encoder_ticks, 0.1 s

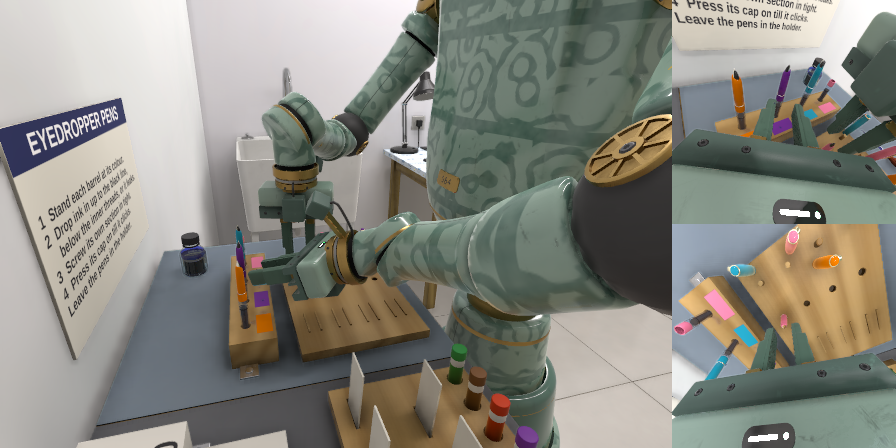R joints 38 13 -58 99 88 -136 -141, 376 -46 83, 0 -1 -100, -96 29 0, 22. L joints 57 32 -111 106 -23 -59 -58, 437 18 96, 76 -55 -34, -58 -81 0, 24. Torso joints 449. Base. Camera 451 496 367, -23 -89 -39, -97 25 0
2475,2192,1394,3174,3045,505,447,22,2692,2414,790,3252,1785,1381,1390,24,449,0,0,2048

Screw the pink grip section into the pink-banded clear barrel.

2462,2191,1396,3161,3012,531,417,22,2692,2414,790,3252,1785,1380,1390,24,449,0,0,2048
